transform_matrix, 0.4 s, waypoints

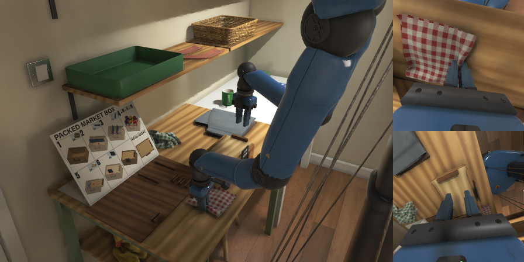R 438 -319 207, 0 0 -100, -96 28 0, 30. L 427 34 14, 0 -13 -99, 1 99 -13, 11. Base. Camera 6 806 815, 44 -75 -48, -86 -51 0
right matrix: -0.282 -0.959 0.001 0.438 -0.959 0.282 -0.001 -0.319 0.001 -0.002 -1.000 0.207; gripper: 0.030
left matrix: -1.000 0.006 -0.003 0.427 0.007 0.992 -0.130 0.034 0.002 -0.130 -0.992 0.014; gripper: 0.011
base: 0.000 0.000 0.000

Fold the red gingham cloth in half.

left matrix: -1.000 0.006 -0.003 0.428 0.007 0.992 -0.130 0.029 0.003 -0.130 -0.992 0.025; gripper: 0.005
